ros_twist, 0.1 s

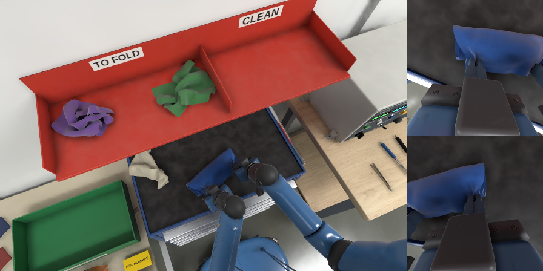R 509 -74 20, 53 15 -83, 27 -96 0, 5. L 454 71 20, 52 16 -84, 28 -96 0, 5. Base. Camera 238 157 991, 42 -14 -90, -37 -93 -2

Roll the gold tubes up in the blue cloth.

right_twist: {linear: {x: 0.002, y: 0.000, z: 0.060}, angular: {x: 0.03, y: 0.08, z: 0.00}}
right_gripper: {position: 0.002}
left_twist: {linear: {x: 0.001, y: 0.000, z: 0.060}, angular: {x: 0.00, y: 0.00, z: 0.00}}
left_gripper: {position: 0.002}
cmd_vel: {linear: {x: 0.000, y: 0.000}, angular: {z: 0.00}}
